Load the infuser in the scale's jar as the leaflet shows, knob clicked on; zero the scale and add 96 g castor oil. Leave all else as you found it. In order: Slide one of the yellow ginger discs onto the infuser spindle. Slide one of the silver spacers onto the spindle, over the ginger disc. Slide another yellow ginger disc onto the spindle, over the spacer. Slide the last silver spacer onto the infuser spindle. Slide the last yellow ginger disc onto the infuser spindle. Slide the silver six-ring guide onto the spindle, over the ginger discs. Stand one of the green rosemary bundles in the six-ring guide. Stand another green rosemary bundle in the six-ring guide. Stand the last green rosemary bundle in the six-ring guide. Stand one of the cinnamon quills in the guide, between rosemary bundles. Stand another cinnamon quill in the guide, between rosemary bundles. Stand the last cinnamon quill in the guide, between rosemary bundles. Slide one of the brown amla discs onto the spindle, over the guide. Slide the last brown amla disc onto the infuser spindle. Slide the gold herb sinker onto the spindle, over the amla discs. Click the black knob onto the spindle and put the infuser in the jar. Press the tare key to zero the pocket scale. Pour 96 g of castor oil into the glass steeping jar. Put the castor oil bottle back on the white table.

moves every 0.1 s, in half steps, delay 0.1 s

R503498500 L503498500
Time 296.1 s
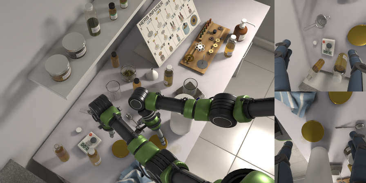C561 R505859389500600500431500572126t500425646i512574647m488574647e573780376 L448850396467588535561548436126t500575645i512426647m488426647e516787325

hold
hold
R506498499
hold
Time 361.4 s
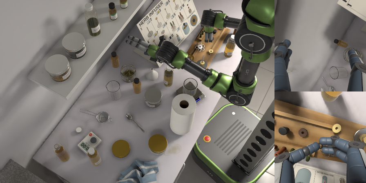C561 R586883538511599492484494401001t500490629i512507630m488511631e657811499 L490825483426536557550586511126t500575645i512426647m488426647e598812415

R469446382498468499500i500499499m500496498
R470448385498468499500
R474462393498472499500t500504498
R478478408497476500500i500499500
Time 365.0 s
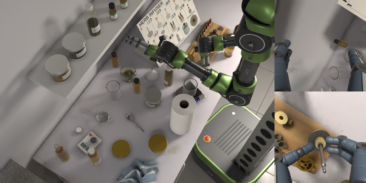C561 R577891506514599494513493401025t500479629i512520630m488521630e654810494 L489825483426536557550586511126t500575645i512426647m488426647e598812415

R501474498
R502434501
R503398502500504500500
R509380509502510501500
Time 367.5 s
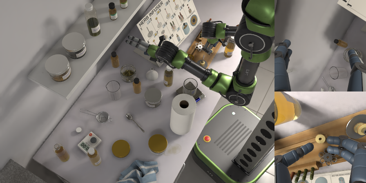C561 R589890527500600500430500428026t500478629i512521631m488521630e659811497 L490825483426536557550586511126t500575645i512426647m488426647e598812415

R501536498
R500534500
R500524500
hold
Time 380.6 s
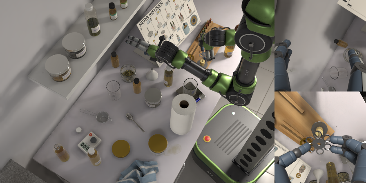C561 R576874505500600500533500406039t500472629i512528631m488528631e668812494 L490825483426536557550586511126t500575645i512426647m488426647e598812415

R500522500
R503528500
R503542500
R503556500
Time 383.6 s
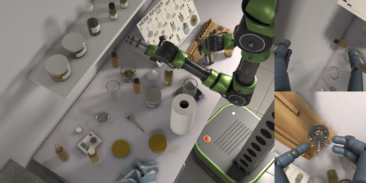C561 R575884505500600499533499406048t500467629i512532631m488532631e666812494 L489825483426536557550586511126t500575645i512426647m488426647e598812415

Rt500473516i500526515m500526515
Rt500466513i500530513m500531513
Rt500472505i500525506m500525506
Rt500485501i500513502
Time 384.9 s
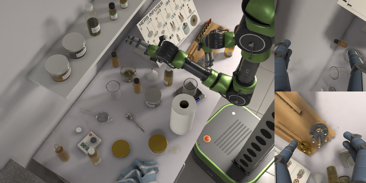C561 R575878505500600499533499406103t500439646i512559647m488559647e667812494 L490825483426536557550586511126t500575645i512426647m488426647e598812415

R501456508500502500500t500511500i500488500m500488500
R502458514t500511500i500488500m500488500
R502464521498504499500t500511500i500488500m500488500
R503470530500506497500t500511500i500488500m500488500
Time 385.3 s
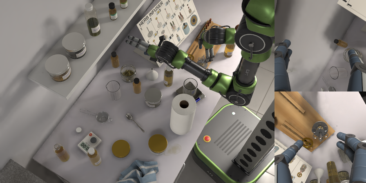C561 R575871507500600499533499406074t500453646i512544647m488544647e668812494 L490825483426536557550586511126t500575645i512426647m488426647e598812415

R500480537500506497500t500512500i500488500m500488500
R501490543500508497500t500512500i500488500m500488500
R500500544498508499500t500512500i500488500m500488500
R501506543498508499500t500513500i500488500m500488500
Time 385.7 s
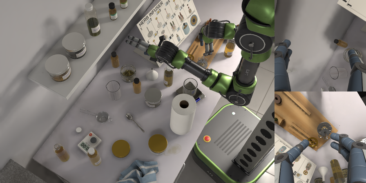C561 R575867512501600498530498405046t500467646i512529647m488530647e666812494 L490825483426536557550586511126t500575645i512426647m488426647e598812415

R501510543500508500500t500513500i500493500m500490500
R501510543500508500500t500504499i500497499m500497499
R501512543500508500500t500503500i500497500m500497500
R501510543498508499500t500504499i500497499m500498499
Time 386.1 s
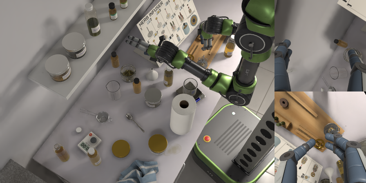C561 R575869519502600497525497403021t500481646i512519647m488518647e665812495 L490825483426536557550586511126t500575645i512426647m488426647e598812415

R501512543498506499500t500508498i500495499m500494499
R500510544500506497500t500502500i500499500m500499500
R500510544500508497500t500504498i500497499m500497499
R501510543t500498501i500500501m500501501
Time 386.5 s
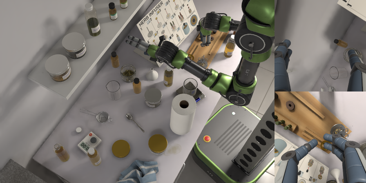C561 R575871527502600496521495402012t500486644i512515646m488514646e662811496 L490825483426536557550586511126t500575645i512426647m488426647e598812415

R503512544500508500500
R501512543500508500500
R500512544498508499500
R501510543498508499500
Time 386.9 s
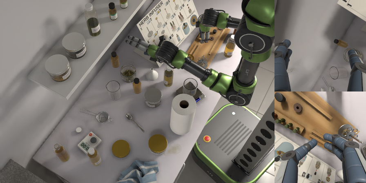C561 R575873534503600495517495402014t500484645i512516647m488515647e660811497 L490825483426536557550586511126t500575645i512426647m488426647e598812415

R501510543498508499500
R501510543500508500500
R501510543500508500500
R503512544500508497500
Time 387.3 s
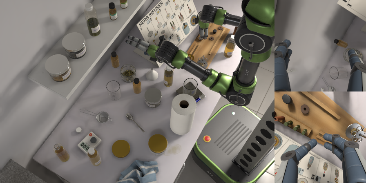C561 R575875541504600494512493401015t500484645i512516647m488516647e656811499 L490825483426536557550586511126t500575645i512426647m488426647e598812415

R501512543500508497500
R501512543
R500516534500506500500
R501518526500504500500
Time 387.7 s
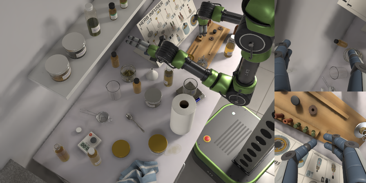C561 R575877548505600493508493401015t500484645i512516647m488516647e653810501 L490825483426536557550586511126t500575645i512426647m488426647e598812415

R502516514
hold
hold
hold
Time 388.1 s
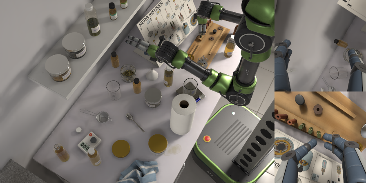C561 R575880552505600493506493400015t500484645i512516647m488516647e651809503 L490825483426536557550586511126t500575645i512426647m488426647e598812415

R501498498
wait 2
R501504498
R501510498
R501516498
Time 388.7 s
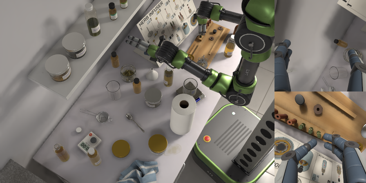C561 R575880551505600493506493400015t500484645i512516647m488516647e651809503 L490825483426536557550586511126t500575645i512426647m488426647e598812415

R503520500
R503522500
R503522500
R500516500
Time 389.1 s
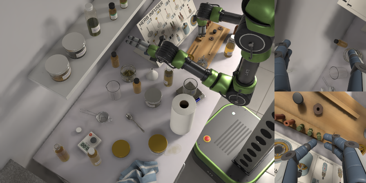C561 R575884551505600493506493400015t500484645i512516647m488516647e651809503 L490825483426536557550586511126t500575645i512426647m488426647e598812415

hold
R500502500
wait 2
Rt500505500i500495500m500495500
hold
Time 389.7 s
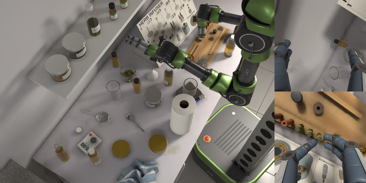C561 R575885552505600493506493400015t500484645i512516647m488516647e650809503 L490825483426536557550586511126t500575645i512426647m488426647e598812415

Rt500502500i500498500m500497500
Rt500503499i500497499m500497499
Rt500503499i500497499m500497499
hold
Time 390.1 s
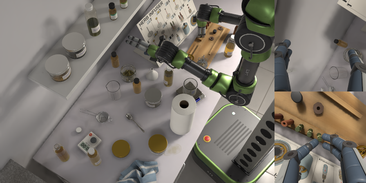C561 R575885552505600493506493400007t500488645i512512647m488511647e650809503 L490825483426536557550586511126t500575645i512426647m488426647e598812415

R503496500i500497499
R503488500
R503478500
R501468498
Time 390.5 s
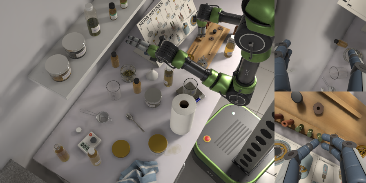C561 R575885552505600493506493400004t500489645i512511647m488509646e650809503 L490825483426536557550586511126t500575645i512426647m488426647e598812415

R498460482500496500500
R496454450500490500500
R491454420500484500500
R490458397498480499500
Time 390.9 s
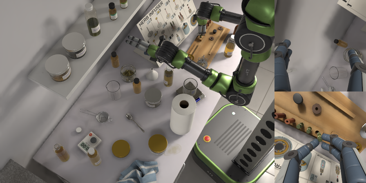C561 R574879549505600493508493401004t500489645i512511647m488509646e652810502 L490825483426536557550586511126t500575645i512426647m488426647e598812415

R487462387498476499500
R487466385498476499500
R487468385500476500500
R487468385499476502500
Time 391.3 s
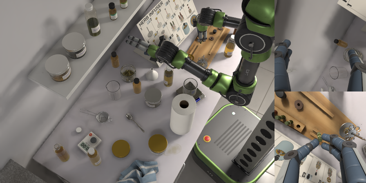C561 R572873532506600494520493402004t500489645i512511647m488509646e656811498 L490825483426536557550586511126t500575645i512426647m488426647e598812415

R488472383497476500500
R488476383497476500500
R491498400498480499500
R493532431500486500500
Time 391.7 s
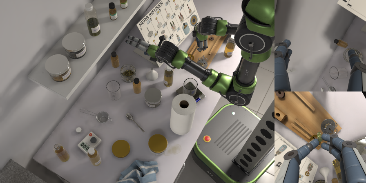C561 R570868513506600495533493406004t500489645i512511647m488509646e658811495 L490825483426536557550586511126t500575645i512426647m488426647e598812415

R497548463498492499500
R499538484
R501518496499498502500
hold
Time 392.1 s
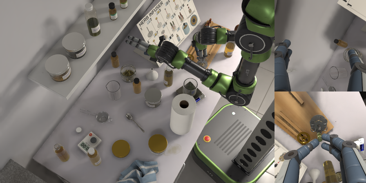C561 R568873504508600495539492408004t500489645i512511647m488509646e657811493 L489825483426536557550586511126t500575645i512426647m488426647e598812415

hold
hold
R501504498497500500500
R501510498494500498500
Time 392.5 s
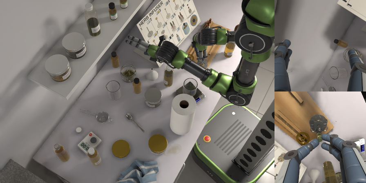C561 R568874504507600495540493409004t500489645i512511647m488509646e658811493 L490825483426536557550586511126t500575645i512426647m488426647e598812415

R501516498
R501520498
R503524500
R503528500
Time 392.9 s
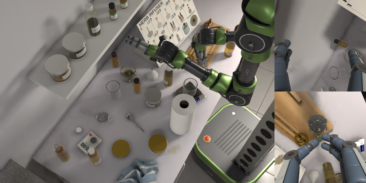C561 R568876504508599492540490409004t500489645i512511647m488509646e657811494 L489825483426536557550586511126t500575645i512426647m488426647e598812415

R503534500
R503534500
R503526500
hold
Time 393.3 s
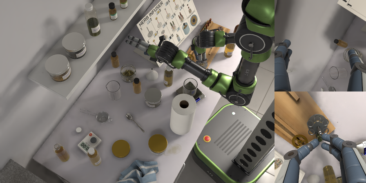C561 R568882503508599492540490409004t500489645i512511647m488509646e656811494 L490825483426536557550586511126t500575645i512426647m488426647e598812415

hold
hold
hold
Rt500501500i500498500
Rt500499500i500499500
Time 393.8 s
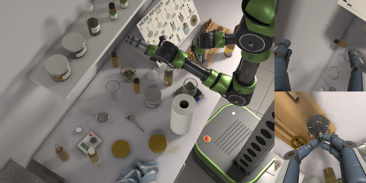C561 R568884503508599492540490409004t500489645i512511647m488509646e656811494 L489825483426536557550586511126t500575645i512426647m488426647e598812415

Rt500498500i500502500m500502500
Rt500497500i500503500m500503500
Rt500497500i500504500m500504500
Rt500497500m500504500
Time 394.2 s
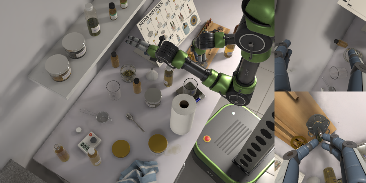C561 R568884503508599492540490409007t500487645i512513647m488510646e656811494 L489825483426536557550586511126t500575645i512426647m488426647e598812415

Rm500504500
hold
R502476501t500499500
R502434501
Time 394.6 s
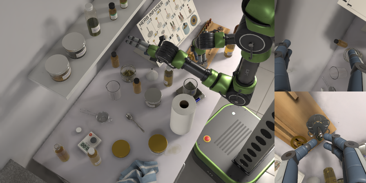C561 R568884503508599492540490409014t500484645i512516647m488515646e656811494 L489825483426536557550586511126t500575645i512426647m488426647e598812415

R503404510500508500500
R506398522502518501500
R513422537502530501500
R515460548502540501500
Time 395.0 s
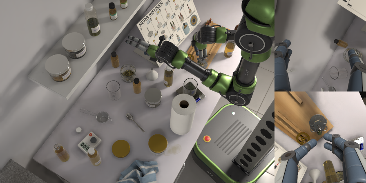C561 R569871505507599492536490407015t500484645i512516647m488515646e657811494 L489825483426536557550586511126t500575645i512426647m488426647e598812415

R516492556502546501500
R517508559502548501500
R517514559502548501500
R517514559503548502500
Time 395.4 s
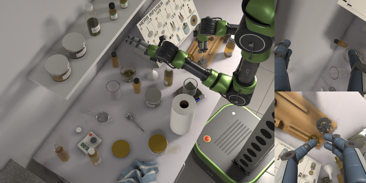C561 R571867513504600492514491401015t500484645i512516647m488515646e657811495 L490825483426536557550586511126t500575645i512426647m488426647e598812415

R517514559503548502500
R517514559503548502500
R517514559503550502500
R517514559503550502500
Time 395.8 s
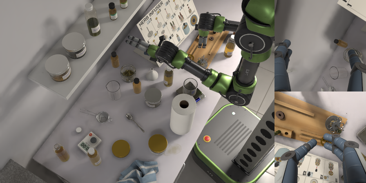C561 R573870523501600492486492401015t500484645i512516647m488515646e656811496 L490825483426536557550586511126t500575645i512426647m488426647e598812415

R517514559503550502500
R517514559502548504500
R517514559502548504500
R517514559502548504500
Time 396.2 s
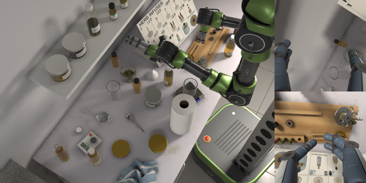C561 R576872534496600494456493410015t500484645i512516647m488515646e653810499 L489825483426536557550586511126t500575645i512426647m488426647e598812415

R517514559502548501500
R517514559502548501500
R517514559502548501500
R517514559503548502500
